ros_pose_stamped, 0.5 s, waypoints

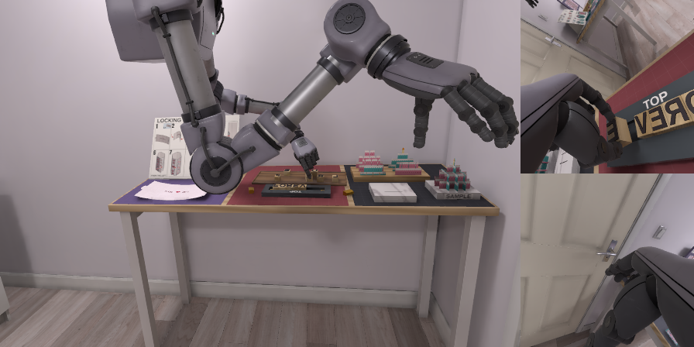R 464 -352 354, 32 -3 -95, 60 -76 23, 96, tips 15 -12 123, 26 105 124, 5 106 125, -16 106 122, -40 102 103. L 362 399 75, 33 -4 -94, -12 99 -9, 18, tips 15 -23 124, 22 -66 125, 5 -45 63, -12 -43 55, -28 -40 51. Base. Camera 178 -827 462, 0 96 -29, 100 -2 -6
right_pose: {position: {x: 0.4638, y: -0.3523, z: 0.3544}, orientation: {x: 0.927, y: 0.336, z: 0.150, w: 0.069}}
right_gripper: {position: 0.0960}
right_thumb: {thumb_x: 0.0150, thumb_y: -0.0120, thumb_z: 0.1231}
right_index: {index_x: 0.0259, index_y: 0.1054, index_z: 0.1244}
right_middle: {middle_x: 0.0050, middle_y: 0.1063, middle_z: 0.1253}
right_ring: {ring_x: -0.0161, ring_y: 0.1062, ring_z: 0.1217}
right_little: {little_x: -0.0397, little_y: 0.1020, little_z: 0.1032}
left_pose: {position: {x: 0.3621, y: 0.3988, z: 0.0749}, orientation: {x: -0.066, y: 0.983, z: -0.034, w: 0.168}}
left_gripper: {position: 0.0175}
left_thumb: {thumb_x: 0.0146, thumb_y: -0.0230, thumb_z: 0.1241}
left_index: {index_x: 0.0221, index_y: -0.0657, index_z: 0.1251}
left_middle: {middle_x: 0.0050, middle_y: -0.0453, middle_z: 0.0629}
left_ring: {ring_x: -0.0118, ring_y: -0.0425, ring_z: 0.0555}
left_little: {little_x: -0.0276, little_y: -0.0397, little_z: 0.0512}
base: {forward: 0.0000, left: 0.0000, turn_left: 0.000}

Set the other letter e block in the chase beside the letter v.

right_pose: {position: {x: 0.4637, y: -0.3526, z: 0.3544}, orientation: {x: 0.927, y: 0.336, z: 0.150, w: 0.068}}
left_pose: {position: {x: 0.3672, y: 0.3855, z: 0.0516}, orientation: {x: 0.009, y: 0.986, z: -0.048, w: 0.160}}
left_gripper: {position: 0.0025}
left_thumb: {thumb_x: 0.0179, thumb_y: -0.0407, thumb_z: 0.1200}
left_index: {index_x: 0.0211, index_y: -0.0497, index_z: 0.1200}
left_middle: {middle_x: 0.0050, middle_y: -0.0454, middle_z: 0.0629}
left_ring: {ring_x: -0.0116, ring_y: -0.0426, ring_z: 0.0554}
left_little: {little_x: -0.0274, little_y: -0.0398, little_z: 0.0512}
